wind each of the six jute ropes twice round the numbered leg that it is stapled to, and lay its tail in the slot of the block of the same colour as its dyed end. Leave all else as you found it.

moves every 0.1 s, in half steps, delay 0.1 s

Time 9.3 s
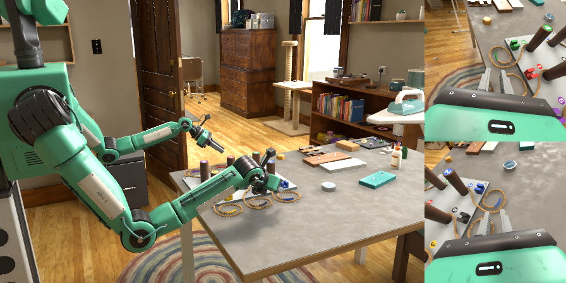C518 R551638531554560559573500432023e441636470 L509637640579560493491500400022e377628629

hold
R503504501
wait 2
R504506500 L504504500
R506506499 L505506502
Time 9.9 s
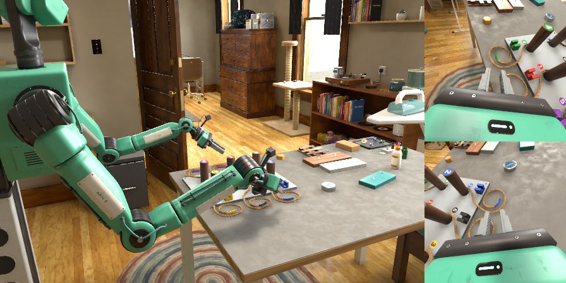C518 R551638531554560559573500432023e441636470 L509638640580560493491500400022e377629628

R504506500
hold
hold
hold
R521516519500506500500
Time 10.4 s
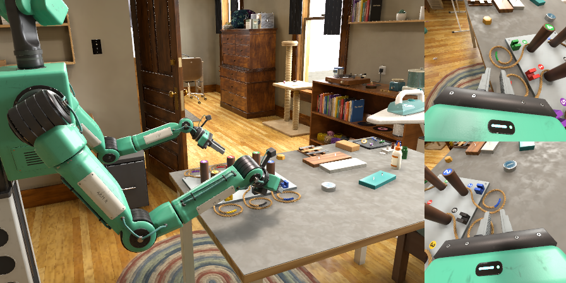C518 R551638531554560559573500432023e441636471 L509638640580560493491500400022e378629628

R539526540500514500500
R552534554500518500500e504482575
R554536555500520500500e503476584
R552536556500518500500e504470585
